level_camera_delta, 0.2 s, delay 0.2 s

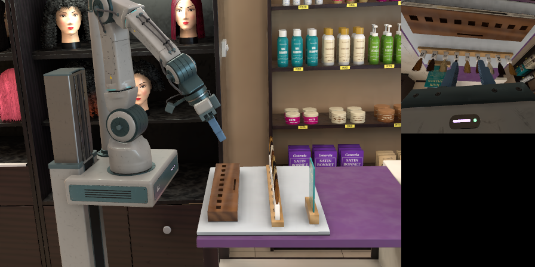R 37 428 1489, 46 89 0, -8 4 100, 40. Base. Camera 632, -1 27 96, 100 5 0

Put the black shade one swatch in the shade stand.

R549502483488454514500 B500500500
